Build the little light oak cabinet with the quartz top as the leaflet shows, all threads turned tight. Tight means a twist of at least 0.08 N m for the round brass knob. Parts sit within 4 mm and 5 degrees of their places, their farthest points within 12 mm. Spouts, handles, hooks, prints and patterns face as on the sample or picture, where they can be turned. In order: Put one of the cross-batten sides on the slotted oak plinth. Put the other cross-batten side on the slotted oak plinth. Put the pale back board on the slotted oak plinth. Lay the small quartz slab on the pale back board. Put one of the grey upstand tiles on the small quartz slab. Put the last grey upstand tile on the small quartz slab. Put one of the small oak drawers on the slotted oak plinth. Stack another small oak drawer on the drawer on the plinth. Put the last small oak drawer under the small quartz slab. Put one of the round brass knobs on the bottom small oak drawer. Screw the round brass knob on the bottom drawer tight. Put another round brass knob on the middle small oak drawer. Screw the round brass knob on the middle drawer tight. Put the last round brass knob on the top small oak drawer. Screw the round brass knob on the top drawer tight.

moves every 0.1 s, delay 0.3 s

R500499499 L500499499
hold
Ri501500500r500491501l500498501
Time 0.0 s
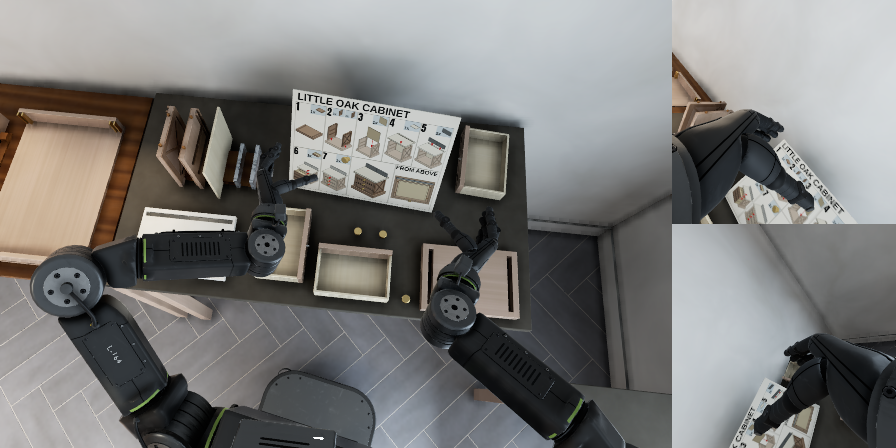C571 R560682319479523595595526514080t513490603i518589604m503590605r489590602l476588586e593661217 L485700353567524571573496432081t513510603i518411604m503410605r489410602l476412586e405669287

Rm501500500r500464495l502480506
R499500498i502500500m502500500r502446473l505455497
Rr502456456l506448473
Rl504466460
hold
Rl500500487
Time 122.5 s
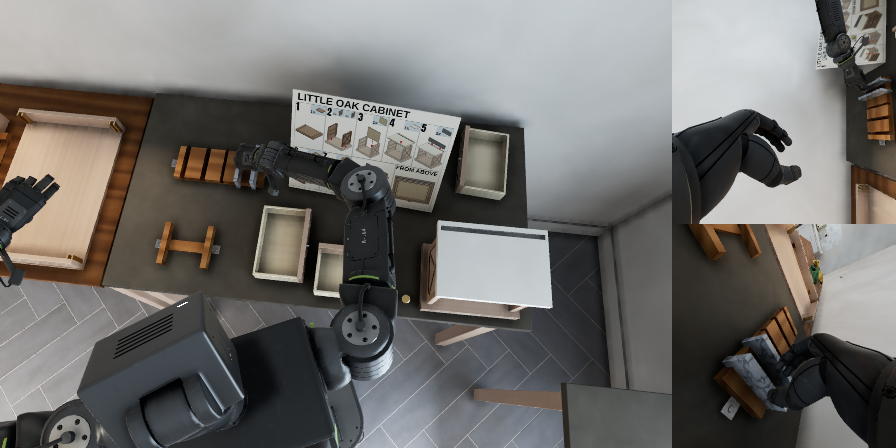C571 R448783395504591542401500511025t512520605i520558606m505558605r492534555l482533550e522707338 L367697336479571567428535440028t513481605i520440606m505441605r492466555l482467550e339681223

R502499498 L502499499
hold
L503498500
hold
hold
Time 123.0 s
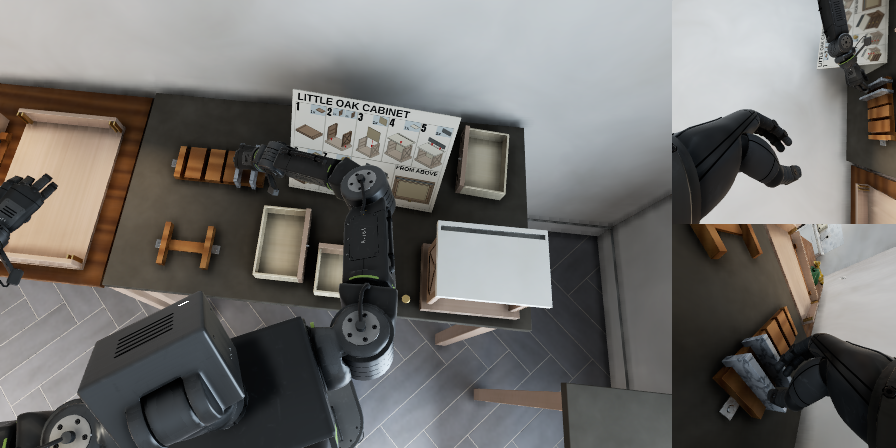C571 R448783395504591542401500511025t512520605i520558606m505558605r492534555l482533550e522707338 L367697336479571567428535440028t513481605i520440606m505441605r492466555l482467550e339681222

hold
hold
R501509501
R502518504
R502526506
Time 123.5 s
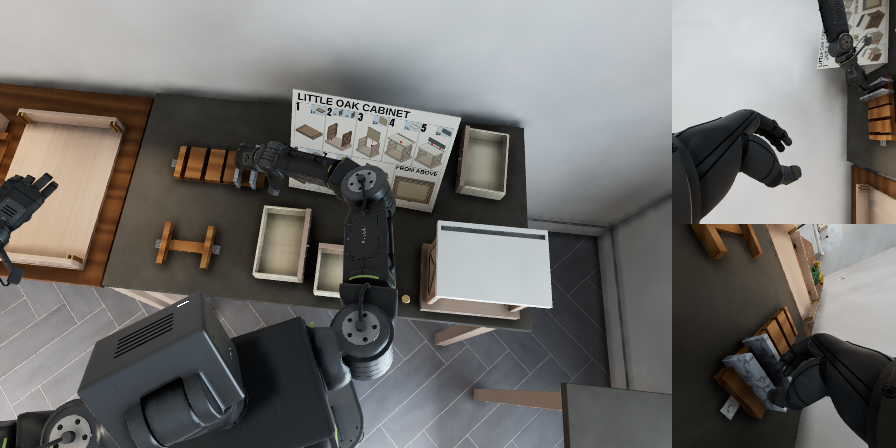C571 R448783395504591542401500511025t512520605i520558606m505558605r492534555l482533550e522707338 L367697337479571567428535440028t513481605i520440606m505441605r492466555l482467550e339681223

R502525507
R502518504
hold
hold
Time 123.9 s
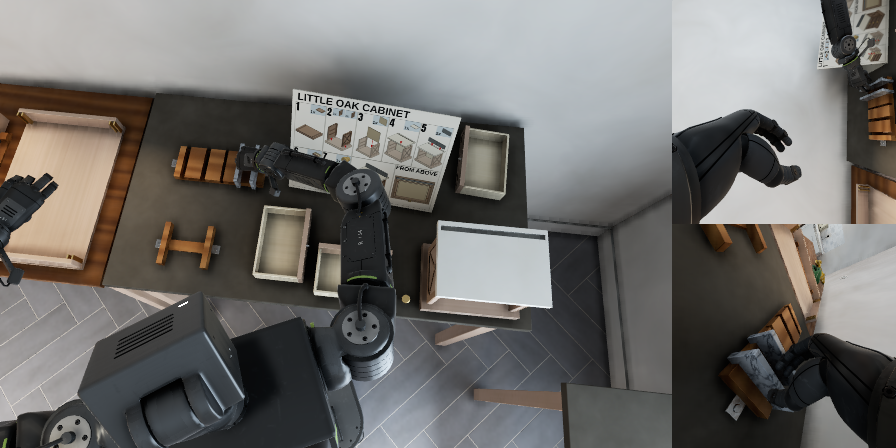C571 R448788397504591542401500511025t512520605i520558606m505558605r492534555l482533550e519710337 L367697336479571567428535440028t513481605i520440606m505441605r492466555l482467550e339681223

hold
hold
R501499499
hold
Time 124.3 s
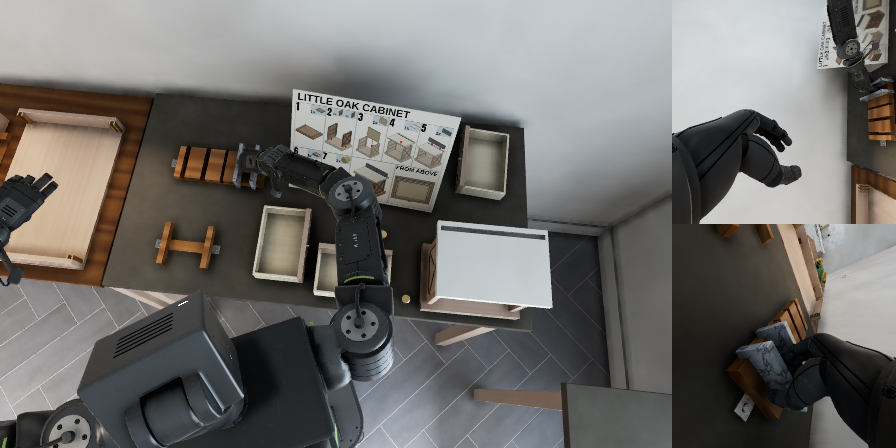C571 R448793398504591542401500511025t512520605i520558606m505558605r492534555l482533550e516714335 L367697337479571567428535440028t513481605i520440606m505441605r492466555l482467550e339681223

Rt500506500i500494500m500495500
hold
Rt500506500i500494500m500495500
Rt500505500i500494500m500495500
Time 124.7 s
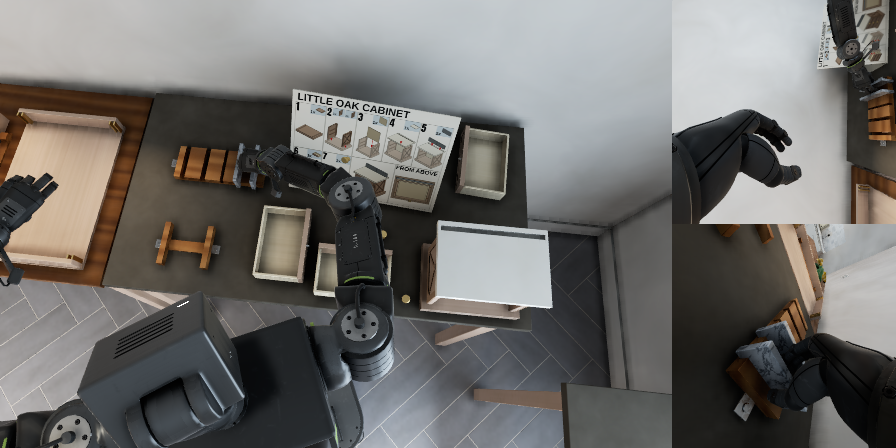C571 R448793398504591542401500511025t512520605i520558606m505558605r492534555l482533550e516714335 L367697336479571567428535440028t513481605i520440606m505441605r492466555l482467550e339681223

Rt500505500i500494500m500495500
Rt500505500i500493500m500495500
Rt500501500i499498499m500495500
Rt500505498i499496498m500498499
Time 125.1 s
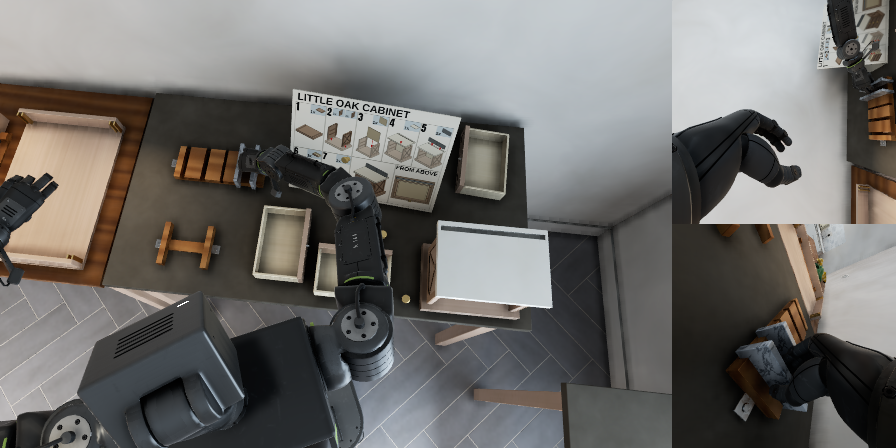C571 R448793398504591542401500511014t513526605i520552606m505553605r492534555l482533550e516714335 L367697336479571567428535440028t513481605i520440606m505441605r492466555l482467550e339681223

Rt501513495i498493497m500496497r500500499l500500499
Rt502520492i498490496m500494496r500500497l500500498
R501493498t502521492i497489496m500492496l501500498
R501483498i497488496l501500498
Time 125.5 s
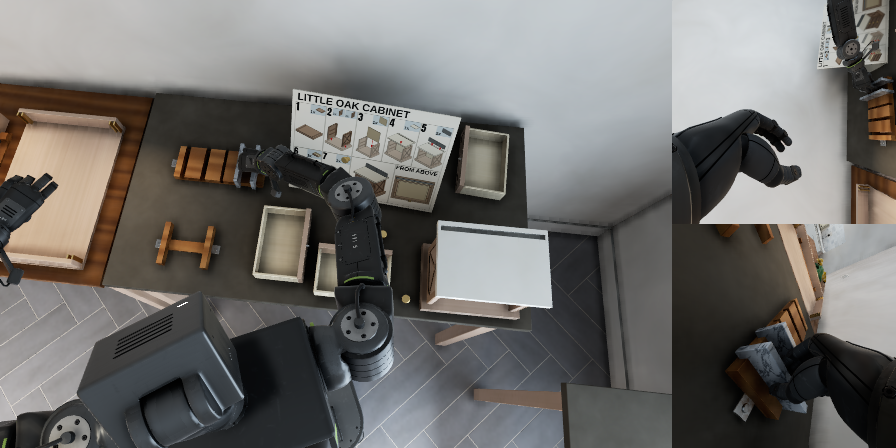C571 R448793398504591542401500511008t512527605i520548606m505548606r492534555l482533550e516714335 L367697336479571567428535440028t513481605i520440606m505441605r492466555l482467550e339681223

R504469497500502500500r500500498l501500498
R509457494500506500500r500500498
R516448491500509500500m499491496r500500498l500500498
R521444488500511500500
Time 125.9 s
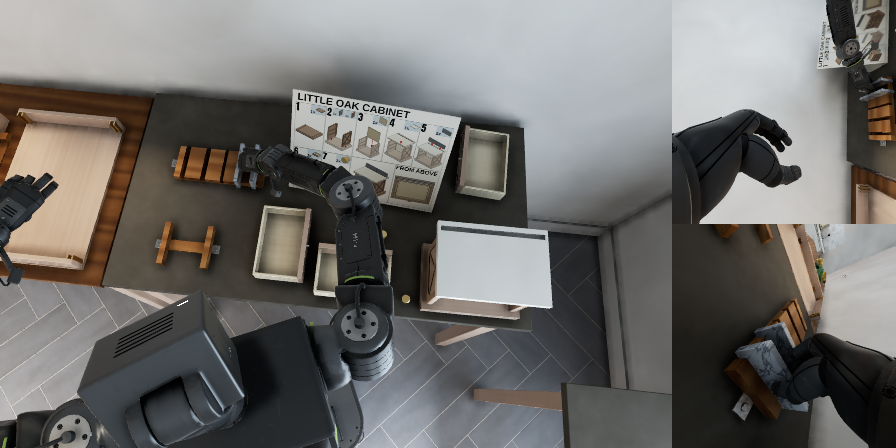C571 R448792398504591542401500511006t512530604i520548606m506549605r492534553l483533548e517713336 L367697337479571567428535440028t513481605i520440606m505441605r492466555l482467550e339681223

R524441488500512500500r500500498l500500498
R525441488500511500500e538473498
R524440489500511500500e535472496
R523441490500510500500r500501498l500501499e529472496
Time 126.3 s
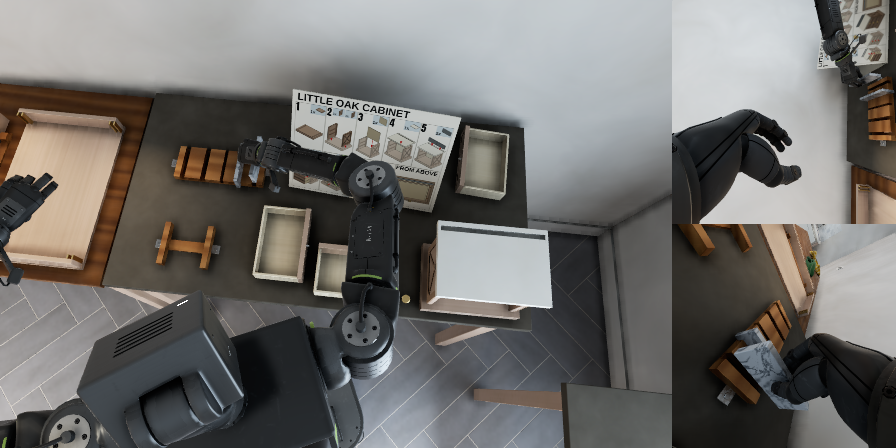C571 R452776396508591542402500519006t512530604i520548606m506549605r492534551l482533546e528703338 L367697337479571567428535440028t513481605i520440606m505441605r492466555l482467550e339681223

R523441491500509500500e528472494
R523441492499508500500e526471493
R524441492499508500500
R525442493499508500500t503519492r500501499l500501499
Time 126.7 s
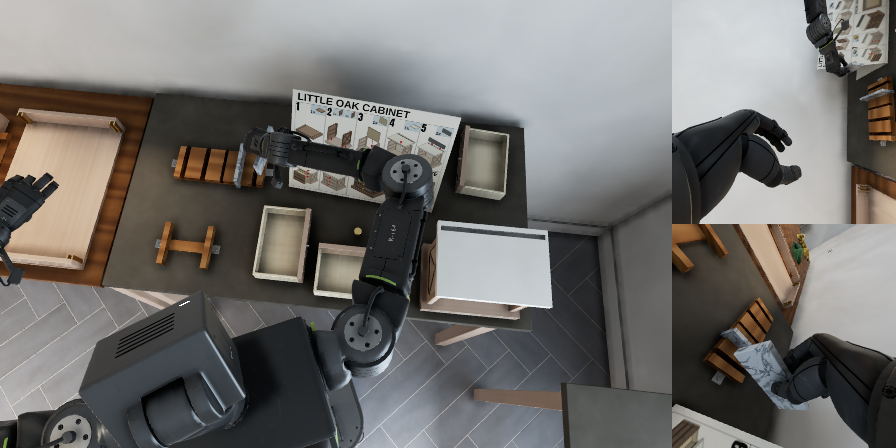C571 R460756392513590541405500532006t512530604i519548606m506549605r492534549l482533544e541694337 L367697337479571567428535440028t513481605i520440606m505441605r492466555l482467550e339681223

R524448494500507500500
R521457495500505499500
R515469496500503499500
hold
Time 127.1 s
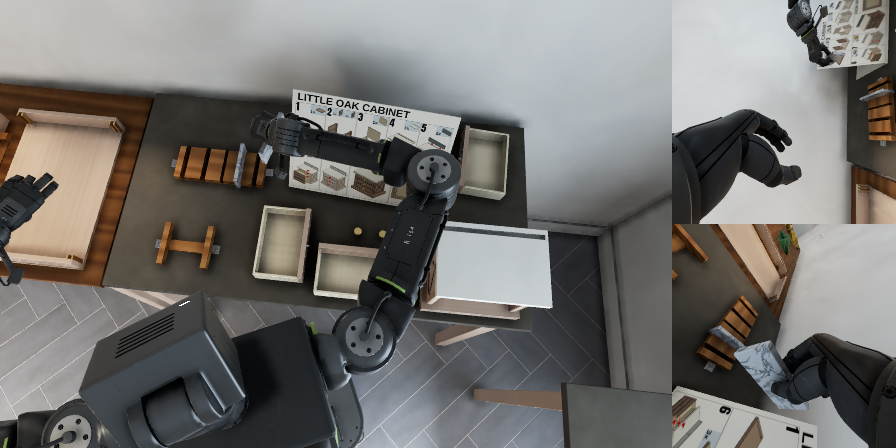C571 R468737390517591539409499541006t512530604i519548606m506549605r492535548l482534544e550684334 L367697337479571567428535440028t513481605i520440606m505441605r492466555l482467550e339681223

R504493498
hold
hold
hold
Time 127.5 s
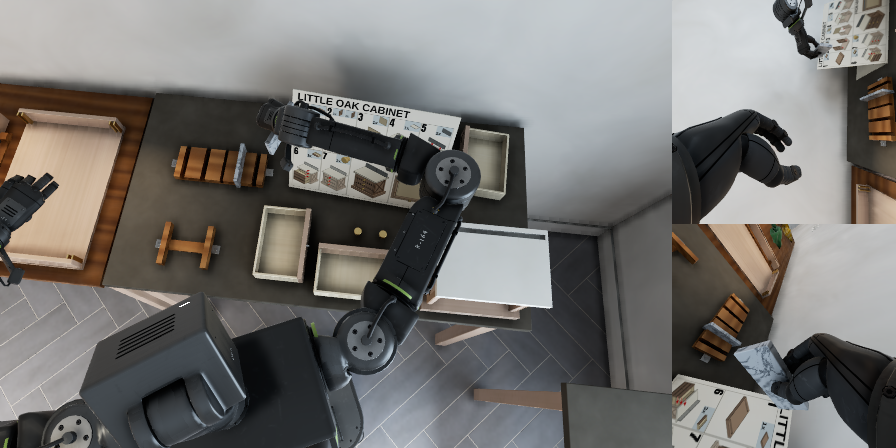C571 R474725389519590538411500545006t512530604i520548606m506549605r492535547l482535543e555680332 L367697336479571567428535440028t513481605i520440606m505441605r492466555l482467550e339681223

B500500498
B500500490
B500500478
B500501466
